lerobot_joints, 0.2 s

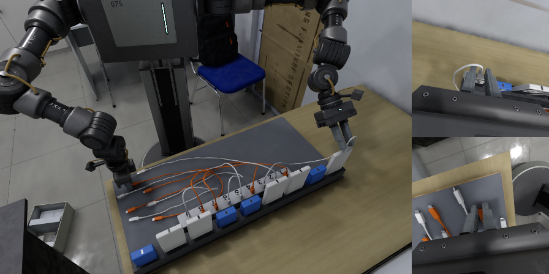R joints 84 10 -119 91 -60 -6 62, 485 -102 772, 0 0 -100, -94 -33 0, 11. L joints 96 90 -120 113 -23 -38 -66, 502 606 936, 71 28 -65, 37 -93 0, 19. Torso joints 745. Base. Camera 975 182 1529, -68 0 -74, 5 100 -5
{"right_j1.pos": 84.1, "right_j2.pos": 9.9, "right_j3.pos": -119.2, "right_j4.pos": 90.9, "right_j5.pos": -59.9, "right_j6.pos": -6.0, "right_j7.pos": 61.7, "right_grip.pos": 10, "left_j1.pos": 95.9, "left_j2.pos": 89.5, "left_j3.pos": -119.9, "left_j4.pos": 112.8, "left_j5.pos": -23.0, "left_j6.pos": -37.9, "left_j7.pos": -66.4, "left_grip.pos": 17, "t1.pos": 745.4, "forward.pos": 0.0, "left.pos": 0.0, "turn_left.pos": 0.0}

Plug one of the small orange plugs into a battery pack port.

{"right_j1.pos": 84.0, "right_j2.pos": 9.8, "right_j3.pos": -119.2, "right_j4.pos": 90.7, "right_j5.pos": -59.8, "right_j6.pos": -6.1, "right_j7.pos": 61.6, "right_grip.pos": 0, "left_j1.pos": 96.6, "left_j2.pos": 91.3, "left_j3.pos": -118.7, "left_j4.pos": 115.0, "left_j5.pos": -25.4, "left_j6.pos": -38.5, "left_j7.pos": -65.9, "left_grip.pos": 17, "t1.pos": 745.7, "forward.pos": -0.1, "left.pos": 0.0, "turn_left.pos": 0.0}
